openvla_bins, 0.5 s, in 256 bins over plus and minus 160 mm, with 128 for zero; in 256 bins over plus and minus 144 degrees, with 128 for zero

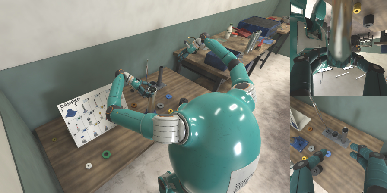R 282 -311 1266, -63 50 60, 22 -62 75, 59, tips 0 -38 146, 12 37 146, -12 37 147. L 46 -34 1033, 88 46 10, 24 -62 75, 57, tips 0 38 146, 12 -36 147, -12 -35 147. Base. Camera 921, 5 -75 -66

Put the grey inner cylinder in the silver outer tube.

53 128 179 126 143 139 119 128 128 128 128 128 128 128 128 128 128 122 123 128 128 128 155 128 135 128 128 121 128 128 120 128 128 128 128
